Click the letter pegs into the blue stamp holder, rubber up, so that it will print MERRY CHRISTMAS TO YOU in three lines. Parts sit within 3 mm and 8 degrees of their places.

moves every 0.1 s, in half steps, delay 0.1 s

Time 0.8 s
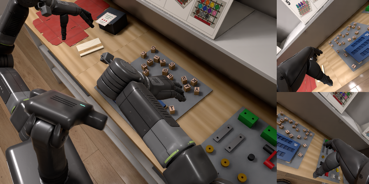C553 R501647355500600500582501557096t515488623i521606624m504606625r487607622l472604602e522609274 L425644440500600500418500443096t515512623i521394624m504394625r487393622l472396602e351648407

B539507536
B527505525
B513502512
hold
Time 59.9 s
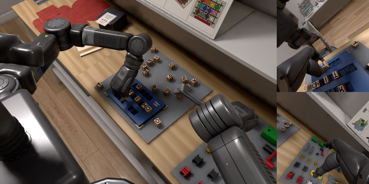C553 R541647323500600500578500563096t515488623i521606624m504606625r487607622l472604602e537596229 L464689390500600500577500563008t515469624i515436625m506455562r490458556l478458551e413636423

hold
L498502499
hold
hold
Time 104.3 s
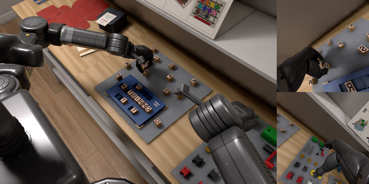C553 R541647323500600500578500563096t515488623i521606624m504606625r487607622l472604602e537596229 L486697429500600500427500431014t515474624i515432625m507456574r490460566l479461560e391635425

L498512499t500496500i500505500
hold
Lt500496500i501505500
Lt499500500i500502500
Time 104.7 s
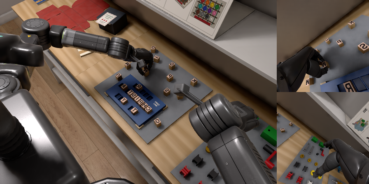C553 R541647323500600500578500563096t515488623i521606624m504606625r487607622l472604602e537596229 L486700429500600500427500431010t515471624i515436626m507456574r490460566l479461560e391636425

Lt500496499i501506498m500500499r500500499l500500499
L500494500t501492498i501509497m500500497r500500497l501500497
L500476500i501508498
L499456497501502498500t501490498m500500497r500500497
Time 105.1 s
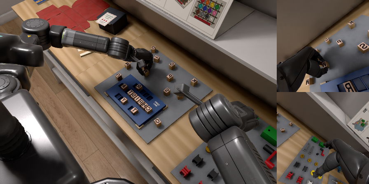C553 R541647323500600500578500563096t515488623i521606624m504606625r487607622l472604602e537596229 L486700429499600500427500431009t515471624i515438625m507456572r490460564l479461558e391636425

L497450496501506498500m500500497r500500497l500500498e489474503
L494456494500514500500t501491498i501508498m500500497l500500498
L491464491500534500500m500500497r500500497l500500498
L488474484500556500500m500500497r500500497l501499498
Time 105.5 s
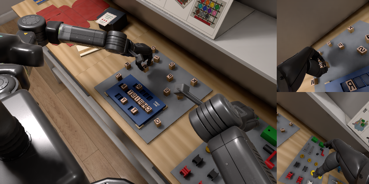C553 R541647323500600500578500563096t515488623i521606624m504606625r487607622l472604602e537596229 L486691428500600500423500437008t515470624i515437626m507456569r490460561l479461555e388631425

L484482480498574499500
L480488478498582499500m500500497r500499497l500499498e465480497
L480492478500584500500e474484497
L480494478500584500500m500500497l500499498e489492499
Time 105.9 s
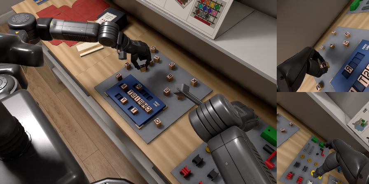C553 R541647323500600500578500563096t515488623i521606624m504606625r487607622l472604602e537596229 L483688424500600500401500483008t515470624i515437626m507456566r491459558l479459553e381628425

L481494476498586499500e504502500
L481494476498588499500m500499498r499499499l500499499
L481496473498592499500
L479498472500594500500
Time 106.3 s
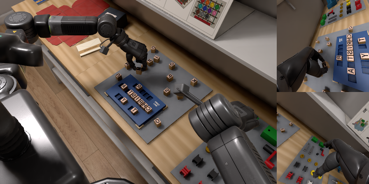C553 R541647323500600500578500563096t515488623i521606624m504606625r487607622l472604602e537596229 L479687420500600500409500541008t515470624i515437626m507455563r490459556l479458551e383629425

L480498470500596500500r500498499
L480498470500598500500e560508504
L479500472499596502500e565504502
L480500475499596502500e569504499
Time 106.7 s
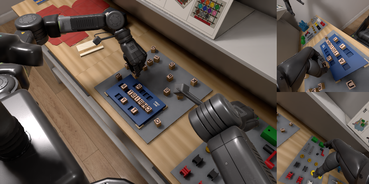C553 R541647323500600500578500563096t515488623i521606624m504606625r487607622l472604602e537596229 L475687414501600500454500589008t515470624i515437626m507455563r490457556l478458551e393631425

L479502472501596503500e568504497
L479504472502596501500e566494496
L478504474502596501500e563492494
L478504474502594501500e557494493
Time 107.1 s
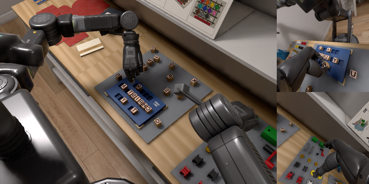C553 R541647323500600500578500563096t515488623i521606624m504606625r487607622l472604602e537596229 L471688409501600500519500598008t515470624i515437626m507455563r490457556l478458551e406631425

L480504475501588503500e549498491
L484504480502572501500e539498492
L487502486502554501500e526496494
L490500490502536501500e518492496
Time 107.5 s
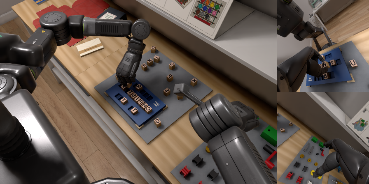C553 R541647323500600500578500563096t515488623i521606624m504606625r487607622l472604602e537596229 L468689405501600500569500573008t515470624i515437626m507455563r490457556l478458551e413630423

L494500494502520501500e513488498
L497504498500508500500e507488499
L498506499e504492500
L498504499
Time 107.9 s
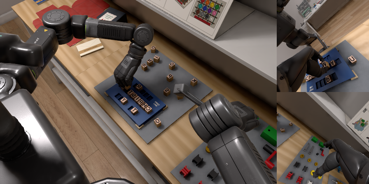C553 R541647323500600500578500563096t515488623i521606624m504606625r487607622l472604602e537596229 L467690404500600500577500563008t515470624i515437626m507455563r490457556l478458551e415628423

L498502499
hold
hold
hold
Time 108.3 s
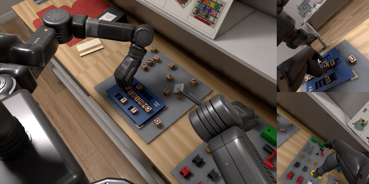C553 R541647323500600500578500563096t515488623i521606624m504606625r487607622l472604602e537596229 L467690404500600500577500563008t515470624i515437626m507455563r490457556l478458551e415628423

hold
L497510498499500502500
L497522498497500505500
L497526498
L498520499
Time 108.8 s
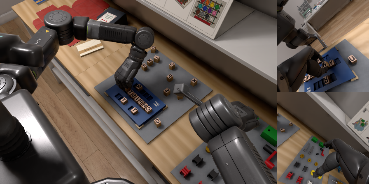C553 R541647323500600500578500563096t515488623i521606624m504606625r487607622l472604602e537596229 L467694403498600498577503563008t515470624i515437626m507455563r490457556l478458551e416630423

L498514499
L498508499
L498504499
hold
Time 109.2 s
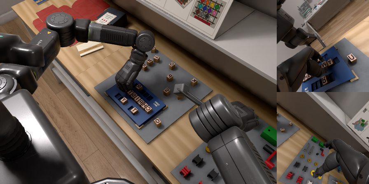C553 R541647323500600500578500563096t515488623i521606624m504606625r487607622l472604602e537596229 L466696403498600499577503563008t516470624i515437626m507455563r490457556l478458551e416631423

hold
hold
L498500499500498500500t501483495i503517494m500500502r500501501l500501501
Lt503471488i506529487r500501502
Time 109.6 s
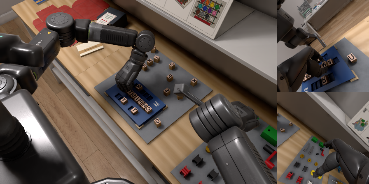C553 R541647323500600500578500563096t515488623i521606624m504606625r487607622l472604602e537596229 L467696403498600498577503564007t516469624i515438625m507455563r490457556l478458551e416632423

L497500501t504464483i507536481r500500501
Lm499500500
L497506501t505465483i508536481m500500499r500499499l500499499
L496512500i507537480
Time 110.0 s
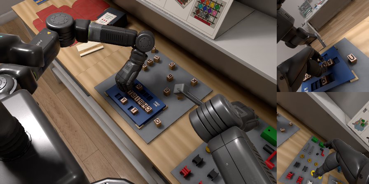C553 R541647323500600500578500563096t515488623i521606624m504606625r487607622l472604602e537596229 L466697403498600498577503564005t515467624i516438625m506455564r490457557l478459552e416632423

L496514500m500500499
L496518500
L497518501500498500500
L497514501
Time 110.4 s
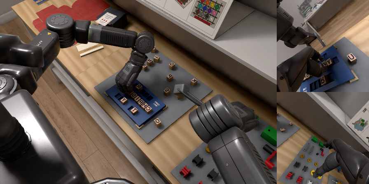C553 R541647323500600500578500563096t515488623i521606624m504606625r487607622l472604602e537596229 L466699403498600499576503564005t515467624i516438625m506455563r490457556l478458551e416633423

L496510500
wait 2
L498504499t502481493i503520492
L498500499t500499500i500501500
L498500499t500501500i500499500
L498500499i500499500
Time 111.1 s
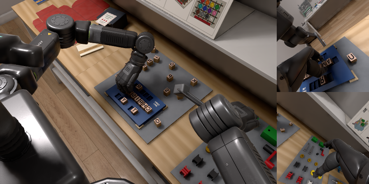C553 R541647323500600500578500563096t515488623i521606624m504606625r487607622l472604602e537596229 L466699404498600498576503565008t515470624i516437625m506455563r490457556l478458551e416633423

Lt500501500i500499500
L498496499t500501500i500498500
L498478499t500504500i500496500m500502503r500502503l501502502
L498462499t501502500i500498500m500502504l501502503
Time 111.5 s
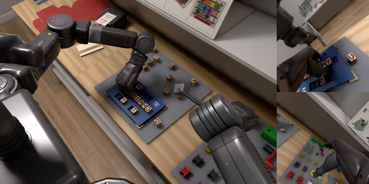C553 R541647323500600500578500563096t515488623i521606624m504606625r487607622l472604602e537596229 L466698403498600498576503565011t515471624i516435626m506455563r490457556l478458551e416633423

L503462499500490500500i500501500m500500506r500502503e496478503
L510472499500476500500t500499500m500500506r500502503l500501505
L518484496500456500500m500500502r500502503
L524492495500442500500m500500502r500502503
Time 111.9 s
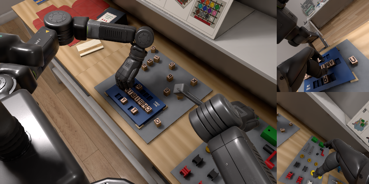C553 R541647323500600500578500563096t515488623i521606624m504606625r487607622l472604602e537596229 L468692403498600498569503573012t515473624i516434626m506457570r490460560l478461556e415630423

L531494494498424499500i499500500m500500502r500500502l501500502
L536494493498412499500m500500504r500500502l501500502e468502508
L541494493498406499500m500500502r500500502e457500508
L541494493500404500500m500500502r500500502e452496508
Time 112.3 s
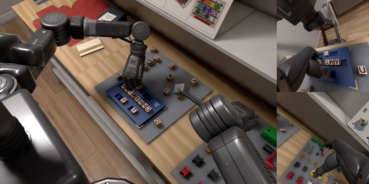C553 R541647323500600500578500563096t515488623i521606624m504606625r487607622l472604602e537596229 L475691402499600497521503598012t515473624i515434626m507457572r490461564l479461559e409631424

L541494493500402500500e448496508
L539494492501404498500r500499501e446492507
L539494492499404497500e451490505
L539494492499406497500r500499501e457484503
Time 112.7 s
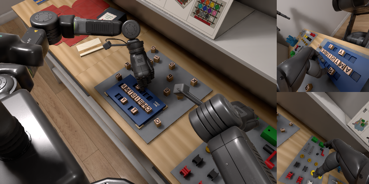C553 R541647323500600500578500563096t515488623i521606624m504606625r487607622l472604602e537596229 L483691401500600497456502590012t515473624i515434626m507457574r490460565l479461559e399629426

L539496492498412499500e471478502
L536496493500418500500e490464501
L532496492501424498500e504458500
L527496492501432498500
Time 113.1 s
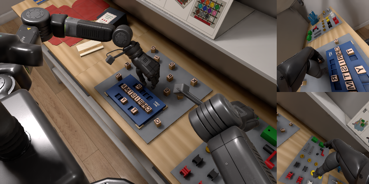C553 R541647323500600500578500563096t515488623i521606624m504606625r487607622l472604602e537596229 L491690400501600497413502549012t515473624i515434626m507457574r491460566l479461559e396623426

L524498490501440498500
L525498491500440500500e529478498
L527498492500436500500
L528498495500432500500
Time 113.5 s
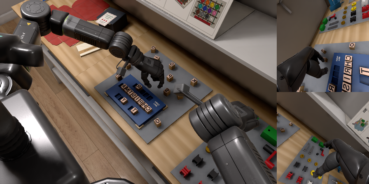C553 R541647323500600500578500563096t515488623i521606624m504606625r487607622l472604602e537597229 L496690399502600498400502507012t515473624i515434626m507457574r491460566l479461559e401619426

L532498492500426500500
L536498493500416500500
L541500493500406500500e597518478
L542502491500404500500e613514466
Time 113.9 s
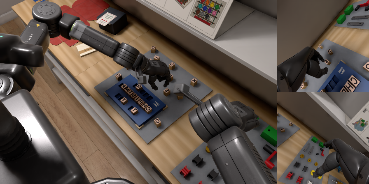C553 R541647323500600500578500563096t515488623i521606624m504606625r487607622l472604602e537596229 L503690398502600499411502455012t515473624i515434626m507457574r491460566l479461559e415623423

L542502491499402502500e618514456
L542502491499402502500e617518446
L539502492501404503500e612520439
L537504491500408504500e604524432
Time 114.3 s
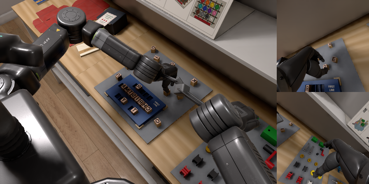C553 R541647323500600500578500563096t515488623i521606624m504606625r487607622l472604602e537596229 L512691396503600500458501409012t515473624i515434626m507457574r491460566l479461559e438626414

L533504491498414503500e591524431
L527502492498428503500
L519502495501446503500
L511508497502466501500
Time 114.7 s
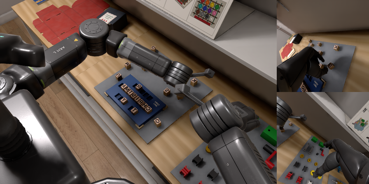C553 R541647323500600500578500563096t515488623i521606624m504606625r487607622l472604602e537596229 L519692395500600500513500401012t515473624i515434626m507457574r491460566l479461559e453631402

L504510500500482500500
L499508502
L498504499
hold
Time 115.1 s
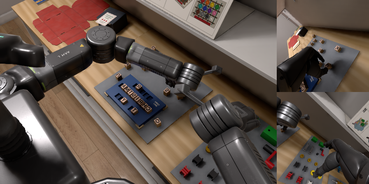C553 R541647323500600500578500563096t515488623i521606624m504606625r487607622l472604602e537596229 L520694395500600500525500403012t515473624i515434626m507457574r491460566l479461559e455632399

hold
hold
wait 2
L496498503
hold
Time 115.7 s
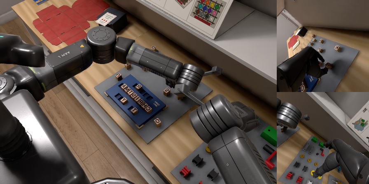C553 R541647323500600500578500563096t515488623i521606624m504606625r487607622l472604602e537596229 L521694395500600500524500403012t515473624i515434626m507457574r491460566l479461559e455632399

L496498503
hold
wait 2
L497512501
L497526501
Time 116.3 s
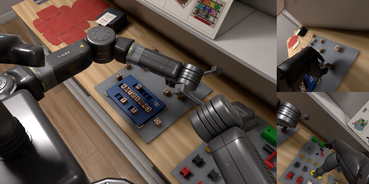C553 R541647323500600500578500563096t515488623i521606624m504606625r487607622l472604602e537596229 L520694395500600500524500403012t515473624i515434626m507457574r491460566l479461559e454633399

L497530501
L497522501t500498500i500504500
Lt500495500i501506500
L497502501i501506500
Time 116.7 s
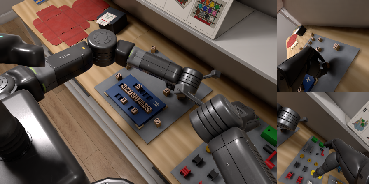C553 R541647323500600500578500563096t515488623i521606624m504606625r487607622l472604602e537596229 L520700395500600500524500403010t515472624i515436626m507457574r491460566l479461559e454636399

L497498501t500496500i501507500
Lt500499500i500504499
Lt501494498i501507497m500500499r500500498l500500499
L497494501t501491497i501509496m500500497r500500497l500500497
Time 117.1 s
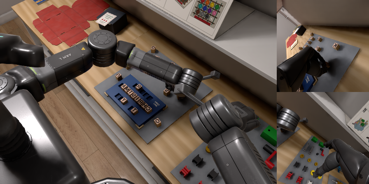C553 R541647323500600500578500563096t515488623i521606624m504606625r487607622l472604602e537596229 L520700395500600500524500403006t515470625i515440626m507457574r491460566l479461559e454636399

L498476499t501490497i501508497l501500497
L498456499t501490498i501509498m500500497r500500497
L496450500500506500500m500500497r499500497l501499498e494468510
L490458501500514500500m500500497l500500498
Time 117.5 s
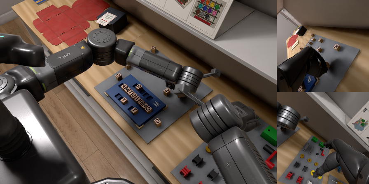C553 R541647323500600500578500563096t515488623i521606624m504606625r487607622l472604602e537596229 L520695395500600500524500403005t515469624i516440626m507457570r491460562l479461556e454632400

L483466502500532500500m500500497r500500497l500500498
L475474504500552500500m500500497l500500498
L466482504500572500500m500500497r500499497l500499498e433472559
L461488504500582500500e419472563
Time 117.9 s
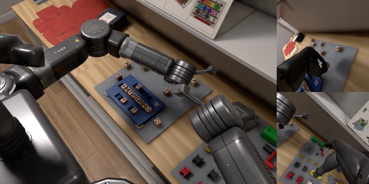C553 R541647323500600500578500563096t515488623i521606624m504606625r487607622l472604602e537596229 L517689395500600500497500400005t515469625i516441626m507457567r491460559l479460554e445627409

L459490504498588499500m500500497l500499498e409476561
L459494504498590499500e400482556
L457494503498588499500m500499498r500499499e398486548
L458494502500588500500e397488541
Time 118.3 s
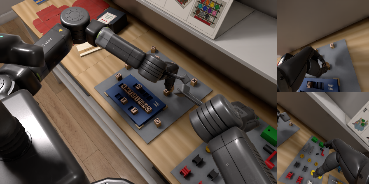C553 R541647323500600500578500563096t515488623i521606624m504606625r487607622l472604602e537596229 L509687396500600500439500421005t515469625i516441626m507456564r490459557l478459552e426623420

L459498504500588500500e396492534
L459498504498590499500r500499499l500499499e399490526
L460498505498588499500e416486515
L461500504498586499500e433478509
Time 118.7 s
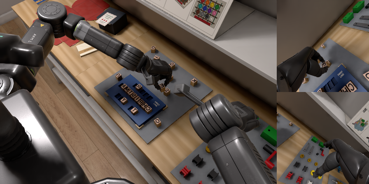C553 R541647323500600500578500563096t515488623i521606624m504606625r487607622l472604602e537596229 L501687397500600500404500471006t515469625i516441626m507456563r490458556l478459551e407620425

L466500504498580499500e451478505
L470502504498570499500e467490502
L470502504500566500500
L470500504500566500500e476528503
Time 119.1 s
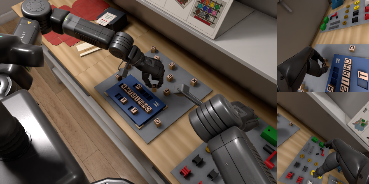C553 R541647323500600500578500563096t515488623i521606624m504606625r487607622l472604602e537596229 L494688397500600500403500524006t515469625i516441626m507456563r490458556l478458551e398618426

L469504503500568500500e483552502
L471502502498566499500
L474502502498560499500
L479500500500544500500
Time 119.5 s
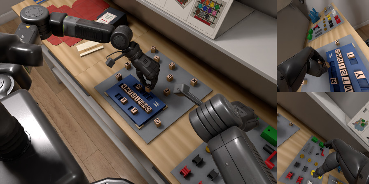C553 R541647323500600500578500563096t515488623i521606624m504606625r487607622l472604602e537596229 L488689398500600500423500564006t515469625i516441626m507456563r490458556l478458551e396626426

L487500499500530500500
L494500499500516500500
L497506498
L498506499
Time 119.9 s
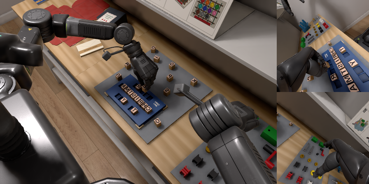C553 R541647323500600500578500563096t515488623i521606624m504606625r487607622l472604602e537596229 L486689398500600499437501578006t515469625i516441626m507456563r490458556l478458551e398628426

L498504499
hold
L498500499
hold
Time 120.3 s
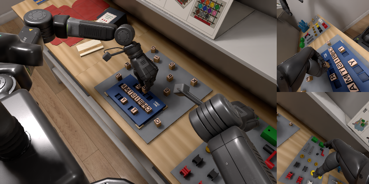C553 R541647323500600500578500563096t515488623i521606624m504606625r487607622l472604602e537596229 L486690398500600500437500578006t515469625i516441626m507456563r490458556l478458551e398628426

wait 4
L499496497
hold
hold
hold
L498510495500498500500
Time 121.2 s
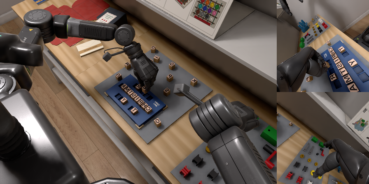C553 R541647323500600500578500563096t515488623i521606624m504606625r487607622l472604602e537596229 L486690398500600500437500578006t515469625i516441626m507456563r490458556l478458551e398628426

L499522493500496500500
L498526495
L498520499
L498514499
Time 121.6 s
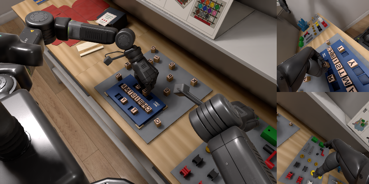C553 R541647323500600500578500563096t515488623i521606624m504606625r487607622l472604602e537596229 L486695397500600500436500577006t515469625i516441626m507456563r490458556l478458551e398630425

L498510499
hold
hold
hold
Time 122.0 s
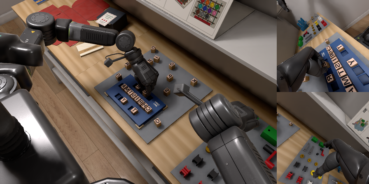C553 R541647323500600500578500563096t515488623i521606624m504606625r487607622l472604602e537596229 L486696397500600500436500576005t515469625i516441626m507456563r490458556l478458551e398631425

L498500499500498500500t502482494i503518493m500500501r499500501l501501501
L497500501t504470487i506529486l501501502
Lt505463481i508535479l500500501
L497502501i508536479r500499499
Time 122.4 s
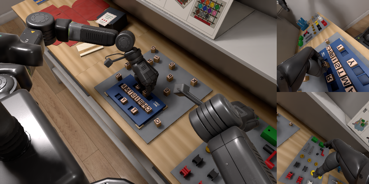C553 R541647323500600500578500563096t515488623i521606624m504606625r487607622l472604602e537596229 L486696397500600500435500576003t515467624i516441626m507456564r490458557l478459552e398631425

L497506501t505463481m500499499l500499499
L497510501i508538479e502498501
L496514500
L496518500
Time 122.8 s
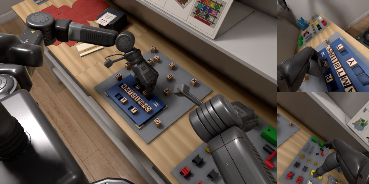C553 R541647323500600500578500563096t515488623i521606624m504606625r487607622l472604602e537596229 L486697397500600499435501576003t515466624i516440626m507455563r490457556l478458551e398631426

L496518500
L497518501
Lt505465483i508539478
L496518500
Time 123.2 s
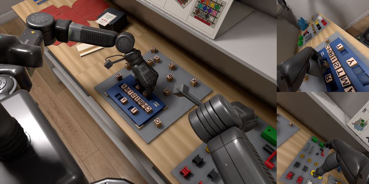C553 R541647323500600500578500563096t515488623i521606624m504606625r487607622l472604602e537596229 L486699397500600500435501576003t515466623i516440626m507455563r490457556l478458551e398631425

hold
hold
L497514501502498501500
L495516502
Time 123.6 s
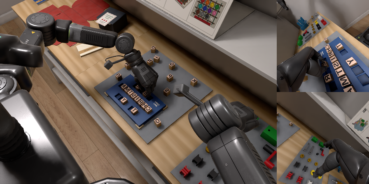C553 R541647323500600500578500563096t515488623i521606624m504606625r487607622l472604602e537596229 L486699397501600500434501575003t515466624i516440626m507455563r490457556l478458551e398631425

hold
hold
L497516501
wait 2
L497508501t502481493i503521491
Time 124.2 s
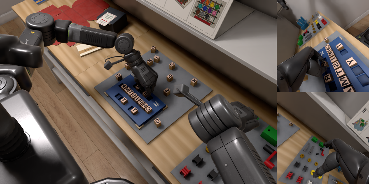C553 R541647323500600500578500563096t515488623i521606624m504606625r487607622l472604602e537596229 L486699397501600500434501575003t515466624i516440626m507455563r490457556l478458551e398631425

L498500499t500499500i500500501
L498500499499500502500t500501500i500499500
L500500500t500501500i500498500
Lt500501499i500499499
